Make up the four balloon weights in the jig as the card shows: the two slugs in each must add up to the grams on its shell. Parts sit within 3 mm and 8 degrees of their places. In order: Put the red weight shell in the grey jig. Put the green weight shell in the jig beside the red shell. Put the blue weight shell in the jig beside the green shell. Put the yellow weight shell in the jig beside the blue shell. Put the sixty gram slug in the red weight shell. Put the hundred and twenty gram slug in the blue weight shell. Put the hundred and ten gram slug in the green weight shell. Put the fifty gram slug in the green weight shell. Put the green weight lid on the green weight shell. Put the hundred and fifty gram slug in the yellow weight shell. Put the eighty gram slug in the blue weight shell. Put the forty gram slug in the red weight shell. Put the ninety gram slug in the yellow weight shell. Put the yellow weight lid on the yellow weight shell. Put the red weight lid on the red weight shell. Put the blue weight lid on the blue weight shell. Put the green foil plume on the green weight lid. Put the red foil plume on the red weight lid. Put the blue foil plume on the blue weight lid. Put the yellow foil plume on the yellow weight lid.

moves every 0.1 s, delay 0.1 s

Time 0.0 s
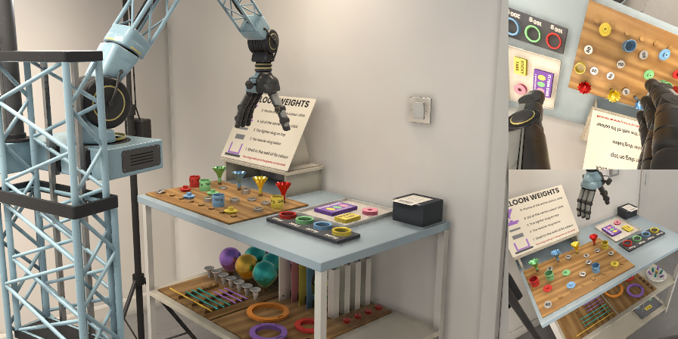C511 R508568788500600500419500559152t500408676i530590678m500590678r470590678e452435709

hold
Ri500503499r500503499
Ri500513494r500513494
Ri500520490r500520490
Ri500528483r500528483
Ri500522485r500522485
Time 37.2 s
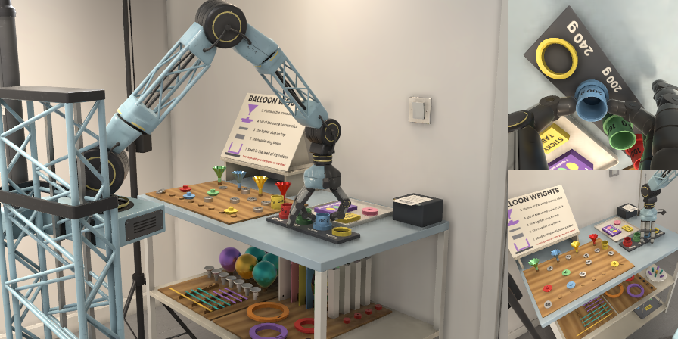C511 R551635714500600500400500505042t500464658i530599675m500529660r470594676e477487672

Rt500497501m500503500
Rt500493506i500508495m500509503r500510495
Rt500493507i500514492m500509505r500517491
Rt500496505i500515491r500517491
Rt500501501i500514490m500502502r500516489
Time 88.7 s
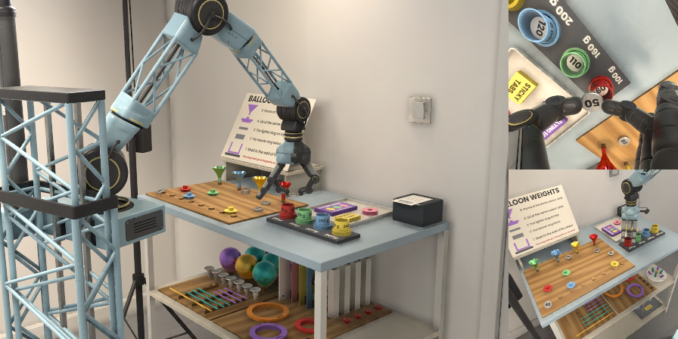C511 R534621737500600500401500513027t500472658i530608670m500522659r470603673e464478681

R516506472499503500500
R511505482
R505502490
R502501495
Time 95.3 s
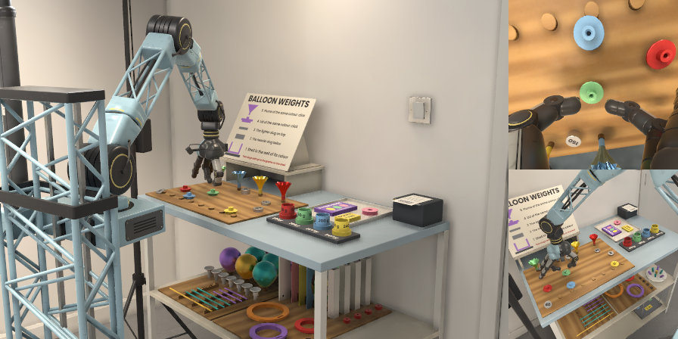C511 R460633831500600500459500591032t500471658i530624657m500526660r470625657e435494742

R500510500
R500507500t500499499
R500503500500500500500t500501499i500498502m500496499r500497502
Rt500502500i500501500m500500501r500499500
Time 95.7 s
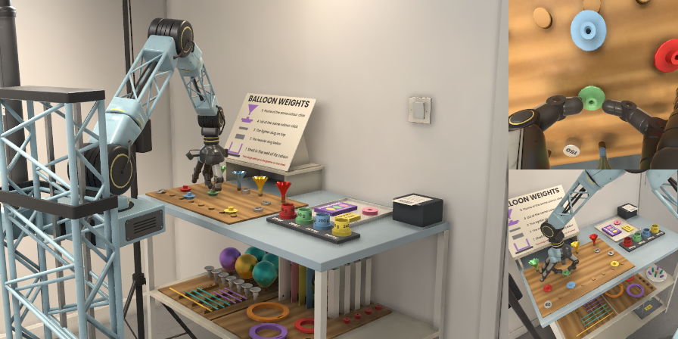C511 R460637831500600500459500591027t500473658i530624657m500523660r470625657e435496744

Rt500502499i500499501m500497499r500499500
Rt500502500i500501499m500502501r500502498
Rm500499500r500502499
Rt500505500i500502498m500496500
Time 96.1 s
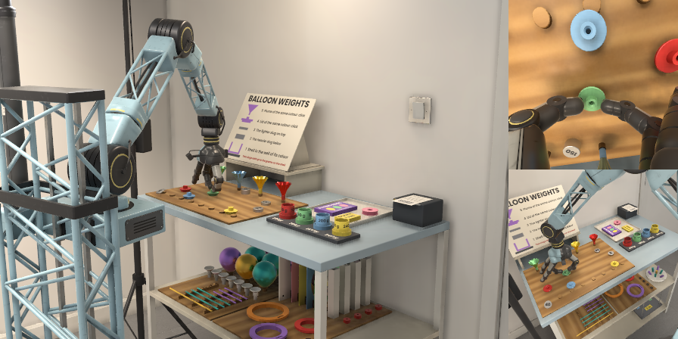C511 R460637831500600500459500591024t500474658i530622659m500522660r470624657e435496744

Rt500505500m500495500
Rt500505500m500495500
Rt500504500m500495500
Rt500503500m500495500
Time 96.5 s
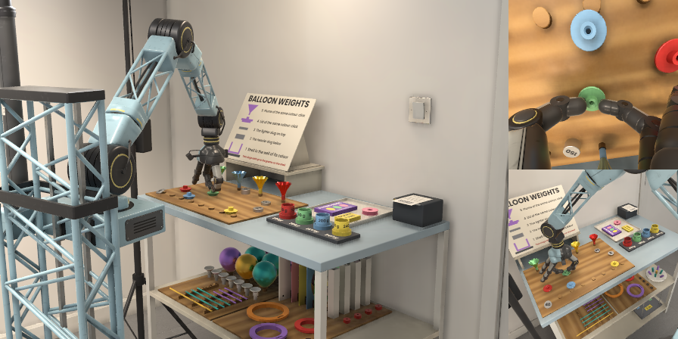C511 R460637831500600500459500591014t500479658i530622660m500517660r470625657e435496744

Rt500503500m500495500
Rt500500499m500498499
Rt500502498i500500499m500496497r500497503
R500499500i500499501r500495505
R500496500t500504499i500498501m500495498
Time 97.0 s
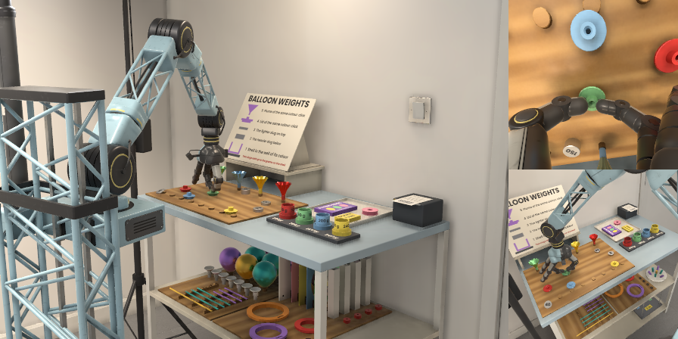C511 R460637831500600500459500591011t500480658i530620661m500514660r470624658e435496744

R501490499t500504498i500499501m500494498r500495504
R503486496500499500500t500505498i500498502r500495504
R508485490500497500500i500494505m500492496r500494504
R513487482499495500500t500506497i500495503m500491496r500493505e503489486
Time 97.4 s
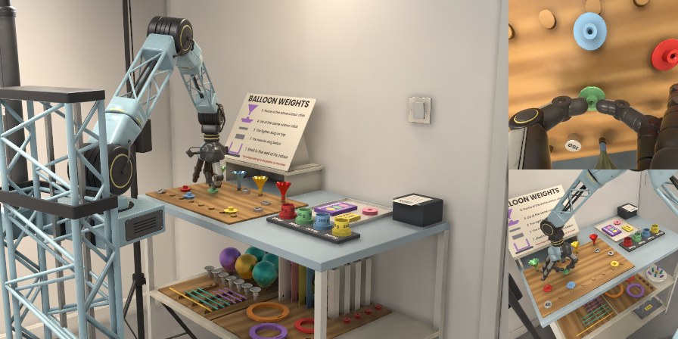C511 R461633830500600500458500591010t500480658i530618663m500514660r470617663e435493740

R521488473499493501500i500496503m500490495r500493505e507487480
R527489466500490501500t500507497i500498502r500492505
R531489461500489500500t500507496i500500499m500489494r500492505
R531490460500489500500t500508496i500499500m500488494r500493504
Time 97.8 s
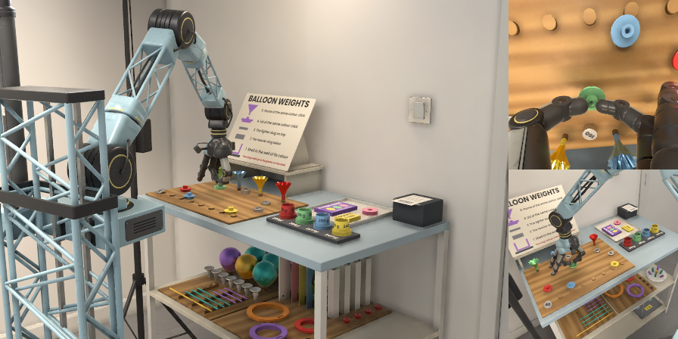C511 R471628817500600500447500585010t500481658i530611668m500514660r470608669e440486730

R531491460499489500500i500496502r500493504
R532492460499489500500i500492505r500494503
R532493460500489500500i500492505m500487493r500494503
R532493460500489500500i500492504r500495502
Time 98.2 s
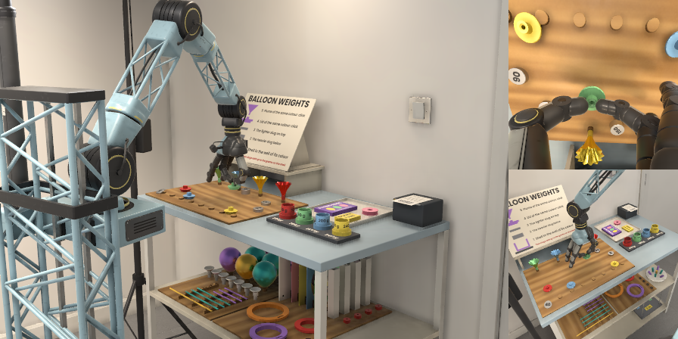C511 R484624799500600500433500575010t500481658i530606671m500514660r470600674e445481717

R532494460499489500500i500495503r500495502
R531495460499489500500i500496502
R532495460499489500500i500496502
R531496460499489500500
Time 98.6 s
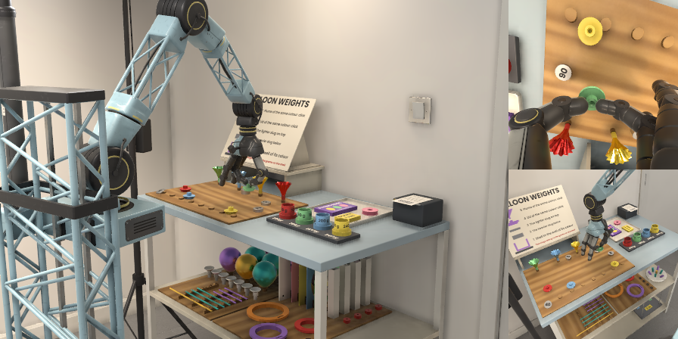C511 R498621782500600500421500562010t500480659i530599675m500514660r470595676e450478706

R531497460500489500500
R532497460500489500500
R532497460499489500500i500498500m500488493
R531498460499489500500
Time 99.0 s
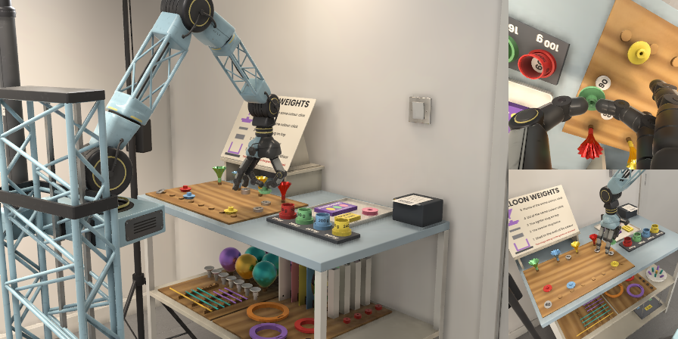C511 R512620764500600500412500547010t500480659i530596676m500514660r470595676e455477695

R531498460500489500500
R532498459500489500500
R532499460500489500500
R531500462499489499500
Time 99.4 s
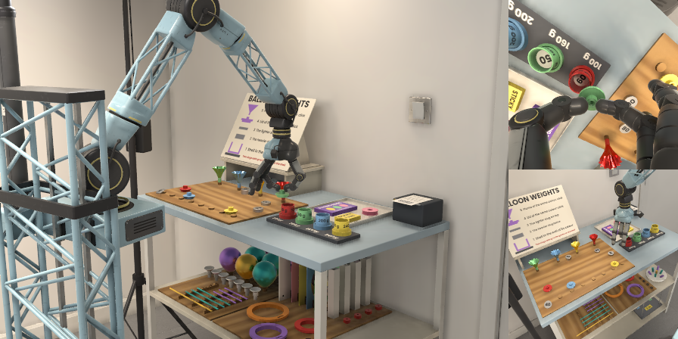C511 R527619744500600500404500529010t500480659i530594676m500514660r470595676e460477685

R528500465499491499500
R523499470500492500500
R517499478500494500500
R510499487
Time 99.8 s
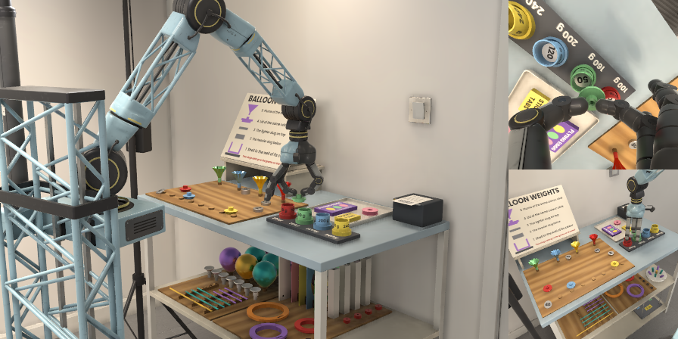C511 R537619731500600500401500517010t500480659i530594676m500514660r470595676e464478678

R504500495499499499500
hold
R500500500500500500500
hold
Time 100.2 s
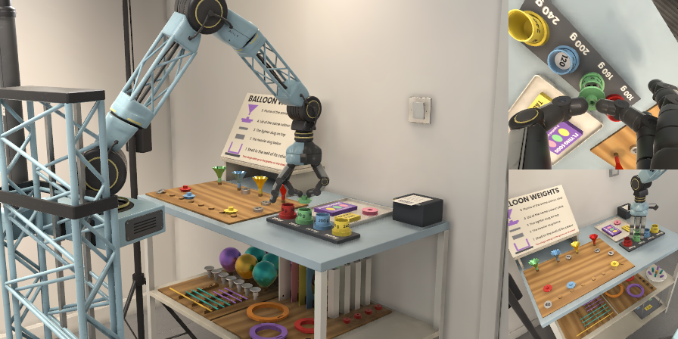C511 R538619730500600499401501516010t500480659i530594676m500514660r470595676e464478678

R500501500
R499506500
R499511500501499500500
R499512500
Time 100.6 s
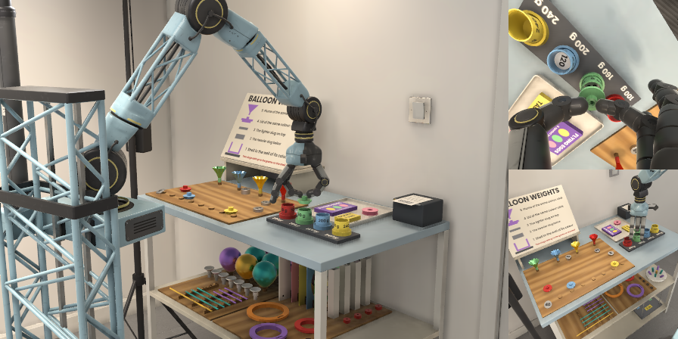C511 R538621730500600499401500516010t500480659i530594676m500514660r470595676e465479678

R500510500
R500508500
R500507500
hold
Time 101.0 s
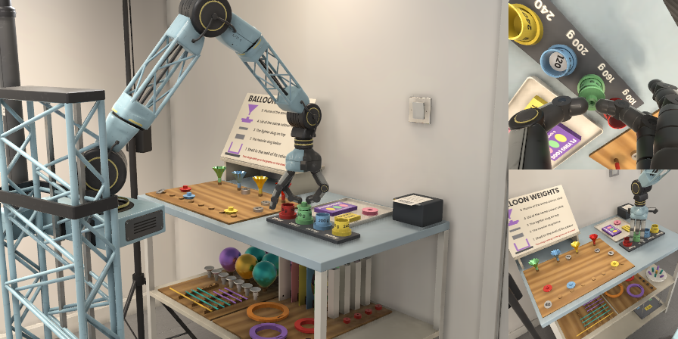C511 R538625730500600500401500515010t500480659i530594676m500514660r470595676e467480678

hold
hold
R500503500t500510494m500486492
R500505500t500512493m500483490
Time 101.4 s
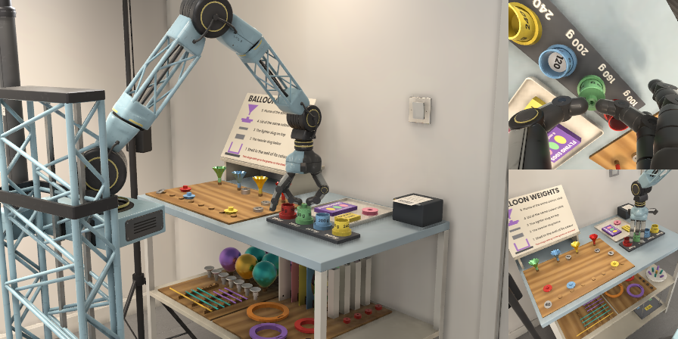C511 R538626730500600500401500515010t500480659i530595676m500514660r470595676e468480678

R499507500500500501500
R499509500
hold
hold
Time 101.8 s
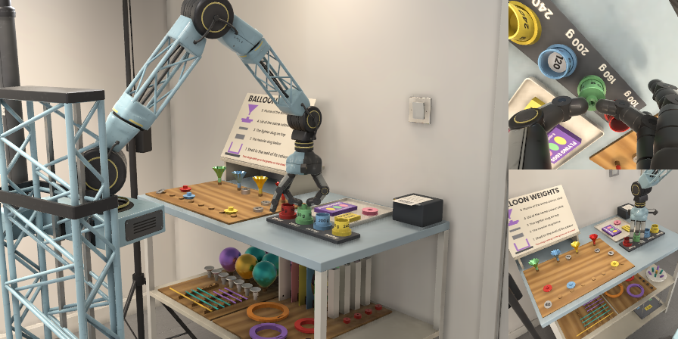C511 R538627730500600501401500515011t500480658i530594676m500514660r470595676e468481678

R499503500
R499499500
R499495500
R499492500
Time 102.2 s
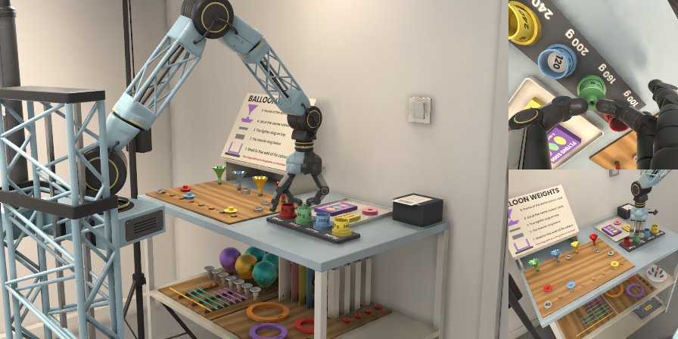C511 R538626730500600500401500515010t500481658i530594676m500514661r470595676e468481678

R500493500
hold
hold
hold
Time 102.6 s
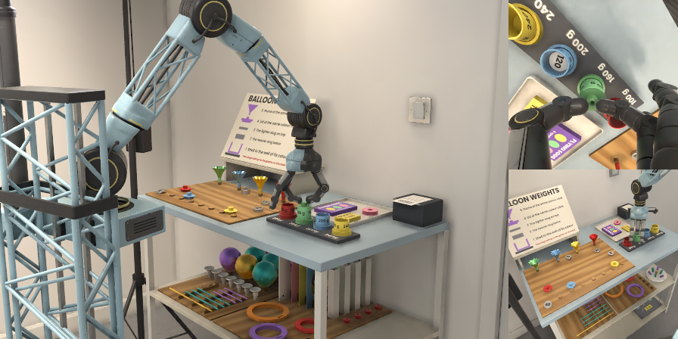C511 R538624730500600500401500515010t500481658i530594676m500514661r470595676e467480678

R500503499
R500507499499501499500
R500506500
R499502501500500500500
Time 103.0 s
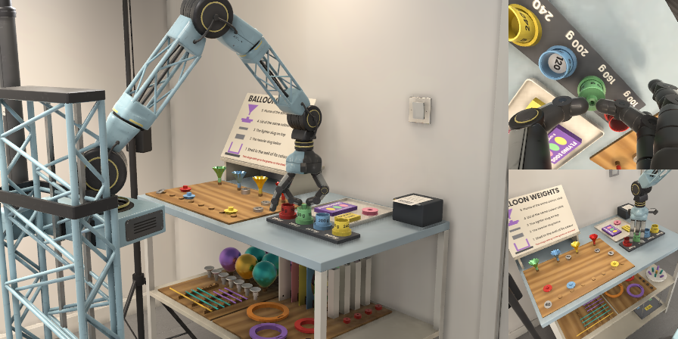C511 R538626730500600500401500516010t500481658i530595676m500514661r470595676e468481679

hold
hold
hold
Rt500509495m500486492
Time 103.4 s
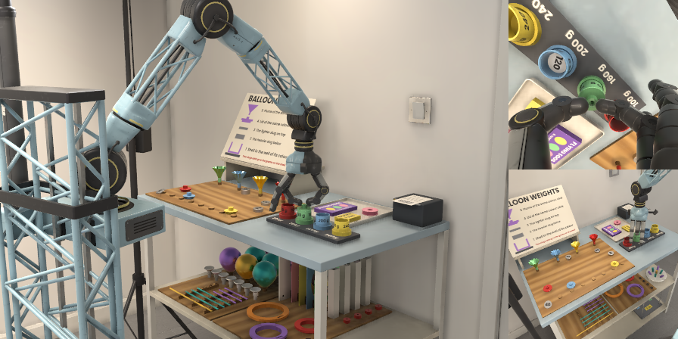C511 R538626729500600500401500516010t500481658i530595676m500514661r470595676e468481679

Rt500503499m500495498
Rt500499500m500501500
hold
Rt500499500m500502500
Rt500498500m500502500
Rt500497500i500502499m500504500r500502499
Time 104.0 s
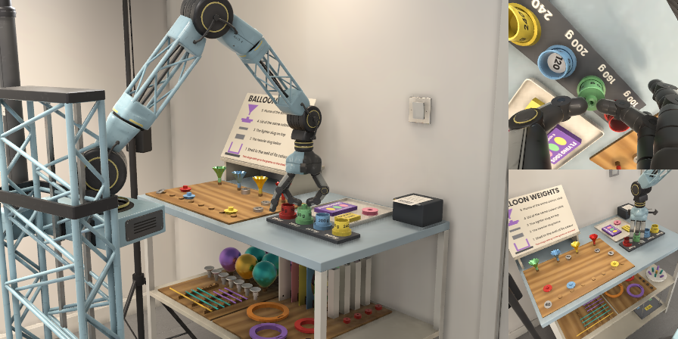C511 R538626730500600500401500516013t500479658i530595676m500515661r470595676e468481679

R500500500t500493500i500511495m500507500r500511494
Rt500489500i500516491m500510500r500517491
Rt500489501i500521488m500511500r500517490
Rt500490500i500518488m500511500r500515490
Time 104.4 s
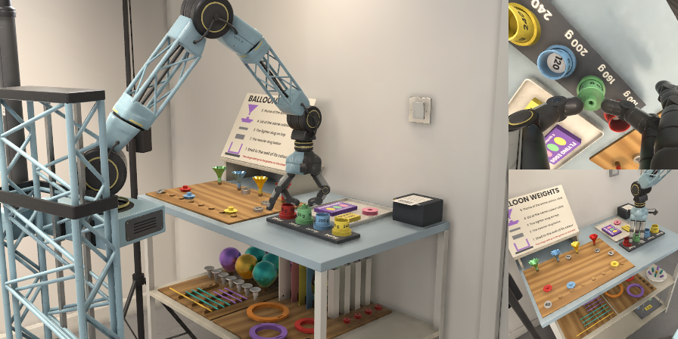C511 R538626730500600500401500516032t500470658i530610668m500525661r470610668e468481679

Rt500494500i500513491m500508500r500513490
R500499500t500497499i500506495r500510492
R499495501t500499500i500504496r500507495
R498491503
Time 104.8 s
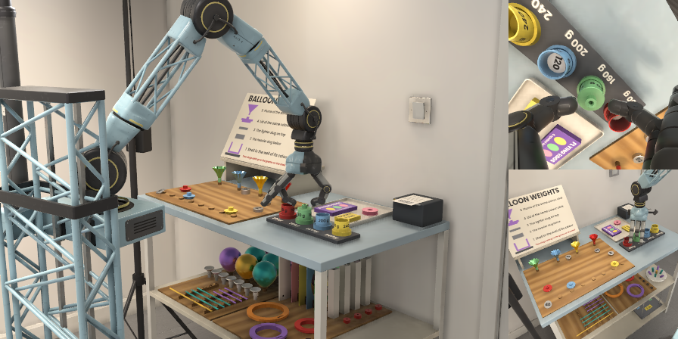C511 R538626730500600500401500516045t500465658i530623658m500533661r470623658e467480678

R495489511i500502498
R491489521500499500500i500505496
R486489532500498500500
R481489540501498500500i500503497
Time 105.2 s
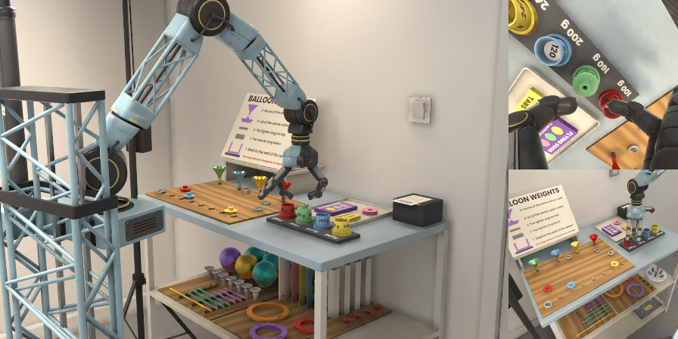C511 R534621738500600500401500515045t500464658i530624657m500533661r470625657e464479681

R479490546501498500500
R478491548501498500500
R478492549501498500500
R478492548501498500500
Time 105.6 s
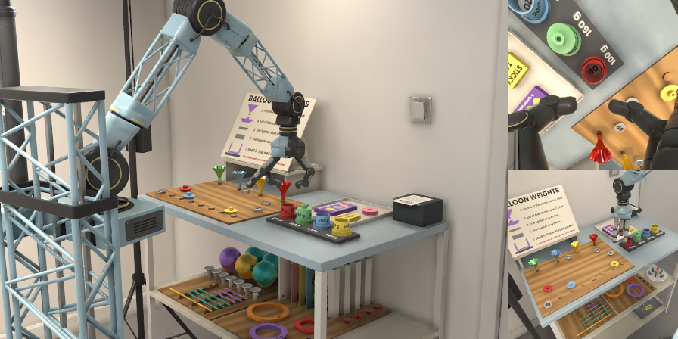C511 R524616762500600501401500511045t500464658i530625656m500533661r470625657e462479690

R477493548501498500500
R478494548501498500500
R478496548501497500500
R478497548501497500500
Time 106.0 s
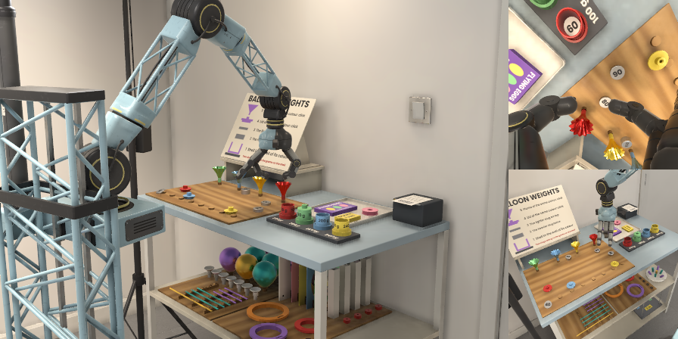C511 R515614780500600502400500508045t500464658i530625656m500533661r470625657e460481699

R478499549501498500500
R478500549501498500500
R478503548501498500500
R478505548502498500500e496513530
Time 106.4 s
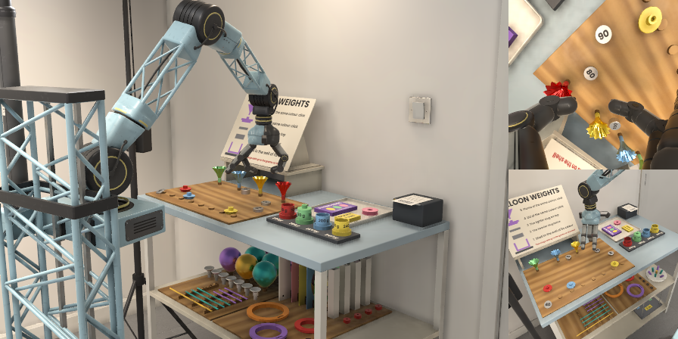C511 R506614801500600503400500505045t500464658i530625656m500533661r470625657e460486711

R477508548502497500500e496515531
R477509548e498517531
R479512546501498499500
R481514543501498500500
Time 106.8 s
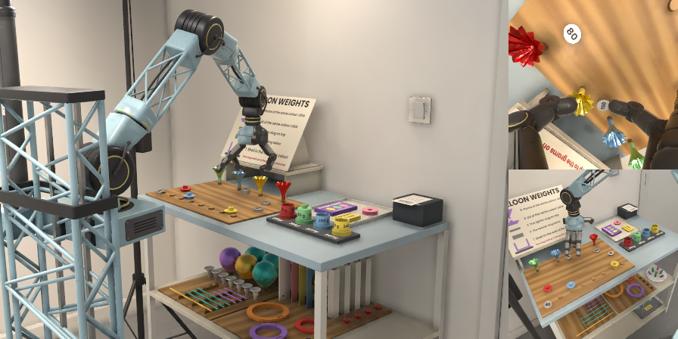C511 R497618822500600504400500502045t500464658i530625656m500533661r470625657e459494725

R484518535501498500500
R489520525
R493519514
R497515506
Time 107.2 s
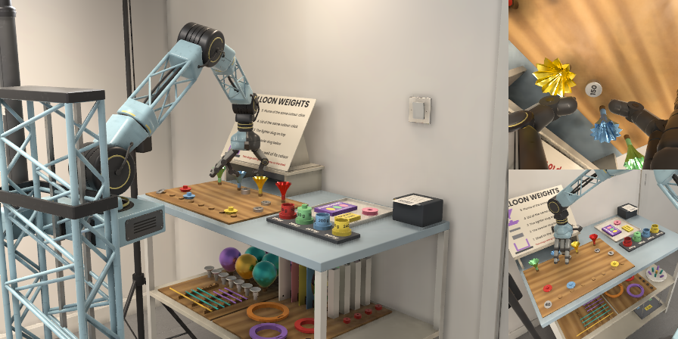C511 R491626834500600504400500500045t500464658i530625656m500533661r470625657e459502735

R499509501
hold
hold
hold
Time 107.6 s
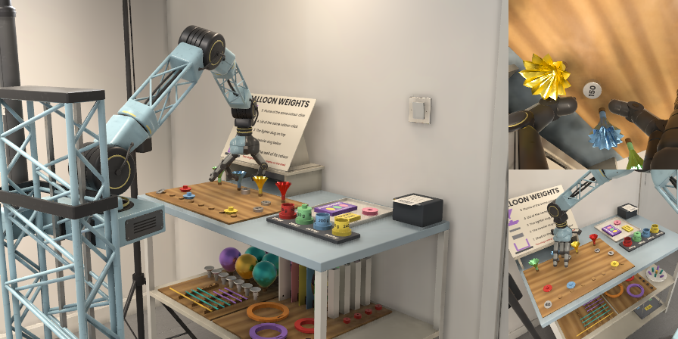C511 R491629835500600505400500500045t500464658i530625656m500533661r470625657e459503736

R500507499504497500500
R499515499508495500500
R500518498508495500500
R500517499506496500500
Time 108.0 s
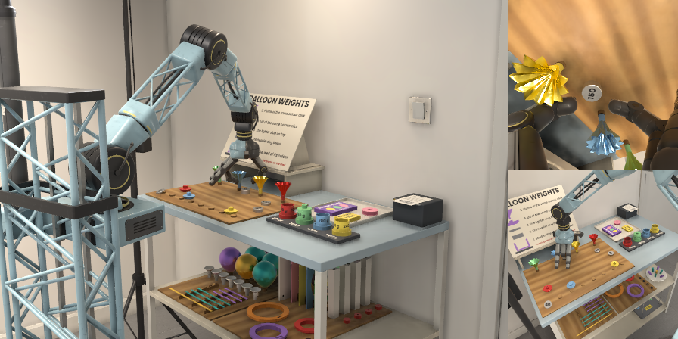C511 R491634834500599513400500495045t500464658i530625656m500533661r470625657e462503733

R500514500
R500509499502499500500
R500504499
hold
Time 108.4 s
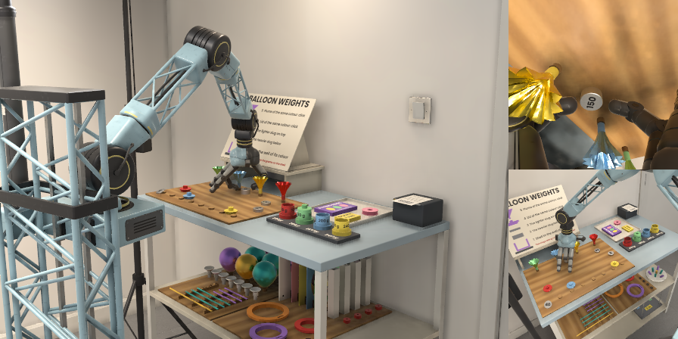C511 R491638834499599516400501492045t500464658i530625656m500533661r470625657e464504732

hold
Rm500498500
Rt500503500m500494500
hold
Rm500494500
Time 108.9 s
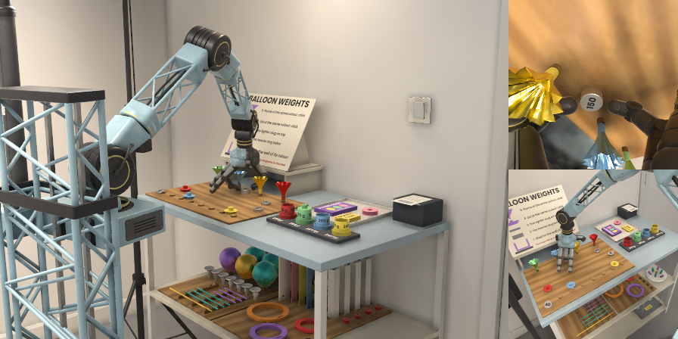C511 R491638834499599516400501492039t500466658i530625656m500528661r470625657e464504732

Rt500505500m500494500
Rt500505500m500494500
Rt500505500m500494500
Rt500504500m500494500
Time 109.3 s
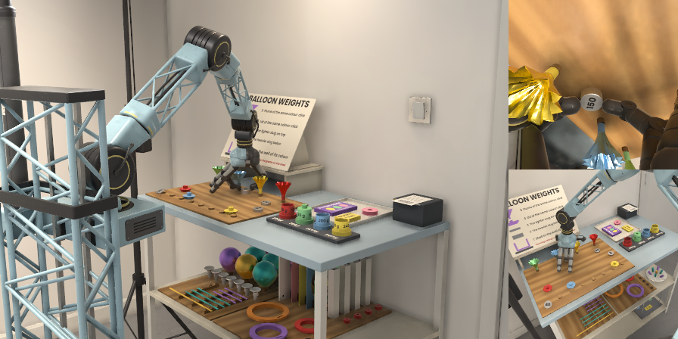C511 R491638834499599516400501492029t500471658i530625656m500522661r470625657e464504732

Rt500501499i500499501m500496498
Rt500502498i500496504m500494497r500497502
Rt500504498i500494505m500493497r500496503
R500500500r500495504
R500498500t500505498m500493497r500494505
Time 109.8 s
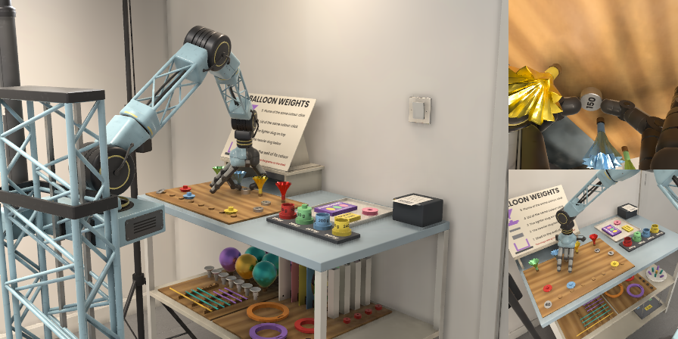C511 R491638834499599516400501492027t500470658i530621661m500521660r470621660e464504732

R500497500i500495504m500492497
R500495500t500507497i500494505m500491496r500494505
R500492500i500493505m500490496r500494504
R500489500
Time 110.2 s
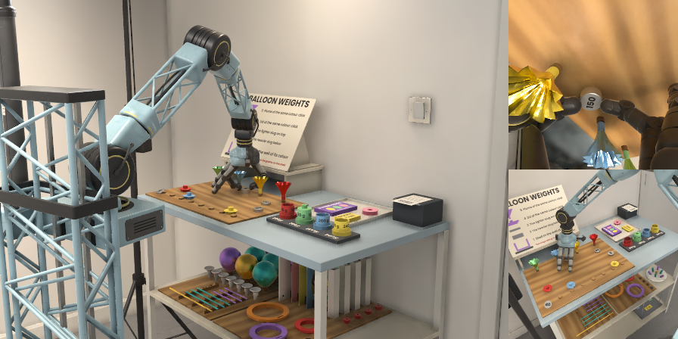C511 R491637834499599516400501492027t500471659i530615665m500521661r470615665e464503732

R500483500t500508497m500488495r500496502
R501478500t500509496i500497502m500488494r500497502
R502473496i500496502m500487494r500497502
R504470492500501500500t500510495i500495503m500486493r500496503
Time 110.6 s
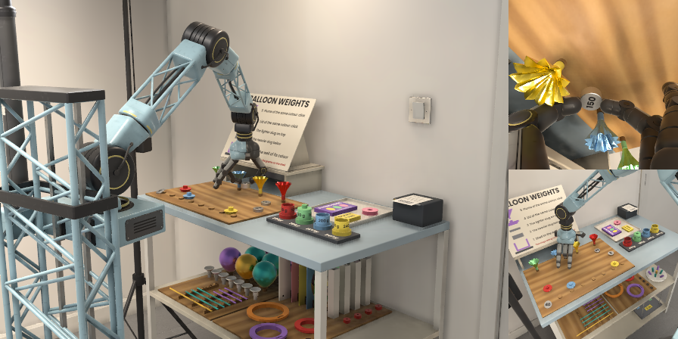C511 R491629834499599516400501492027t500471659i530610668m500521661r470610668e462499728

R508469484
R513470476500501501500t500511495i500497502m500484492r500496502
R518473467500502501500i500497502r500496502
R522476461499502500500t500512494i500496502m500483491r500496502
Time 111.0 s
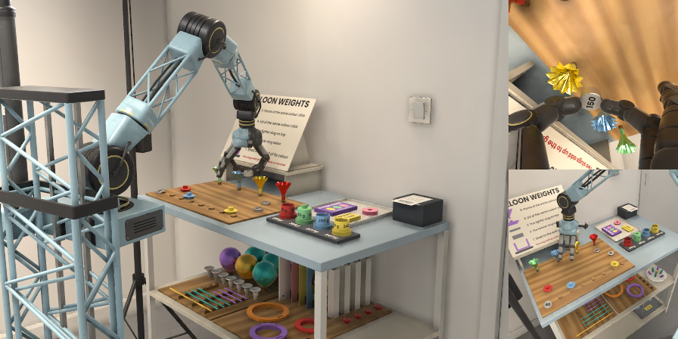C511 R495616826499599517400500494027t500471659i530605671m500521661r470605671e461490718

R524480457499502500500
R525484454500502500500t500513494i500496502m500481490r500497502
R526487452500502501500i500497502r500496502
R525489453499503501500t500514493i500496502m500480489r500496502
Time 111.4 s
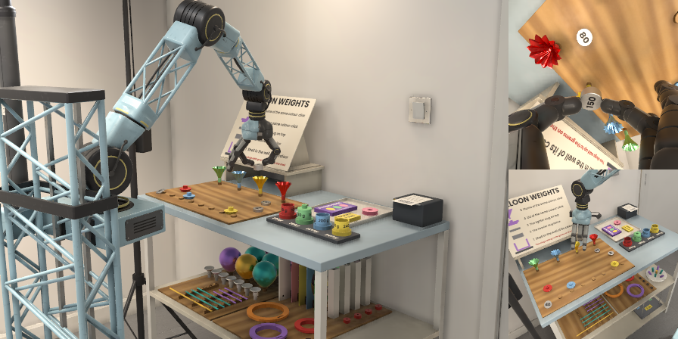C511 R506608807500599517400501497027t500471659i530601673m500521661r470602673e460482703

R526493454
R526495454499502500500i500496502m500479488r500497502
R526497453500503500500
R525499453500503500500i500497501r500497501
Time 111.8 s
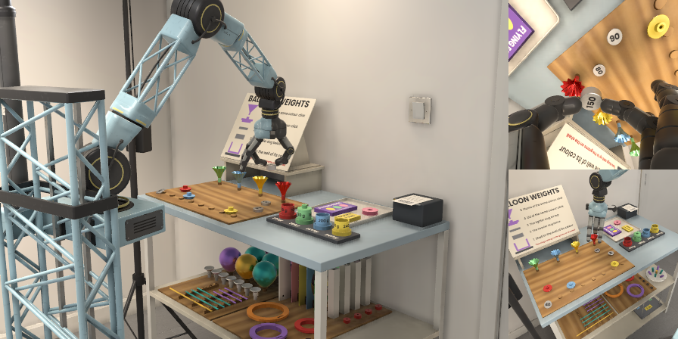C511 R517605786500599516400500501027t500471659i530597675m500521661r470598675e460478691

R525501453499502500500
R525504453499502500500
R526505454500503500500
R526505454
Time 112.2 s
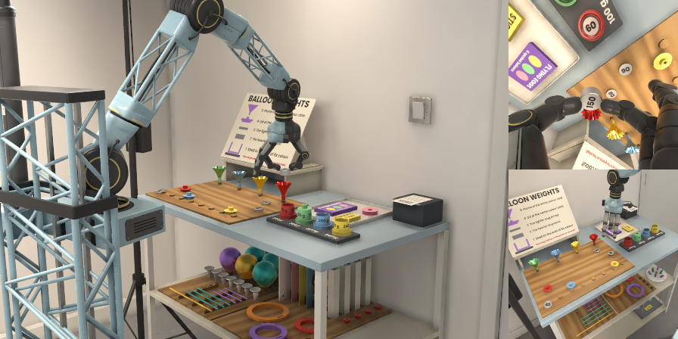C511 R527606766501599516400500504027t500471659i530595676m500521661r470595676e461476680

R526507454499502500500
R525508453499503500500
R525509453
R525509453500502500500
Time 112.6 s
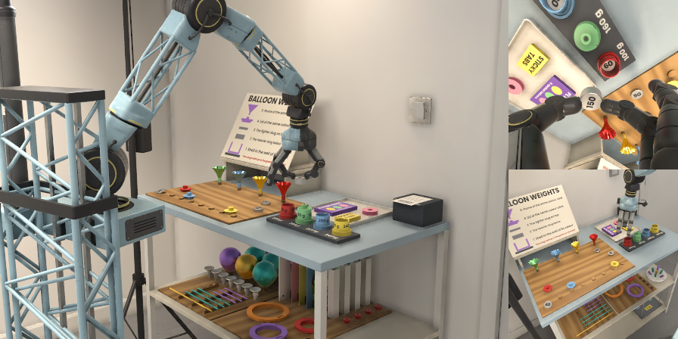C511 R539610745502599516400500508027t500471659i530595676m500521661r470595676e464477671

R525509454500503500500e507504484
R525509454499503500500
R525509453499502500500
R525510454500502500500
